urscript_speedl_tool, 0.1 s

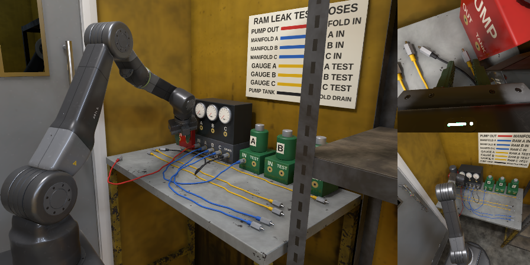R -68 323 1225, -4 84 54, 93 -16 32, 34. Base. Camera 376, 0 23 97, 100 0 0

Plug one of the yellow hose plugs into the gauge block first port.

speedl(in_tool([0.006, 0.013, 0.068, -0.04, -0.03, 0.07]), a=5)
rq_move(183)
set_base([0.000, 0.000, 0.00])
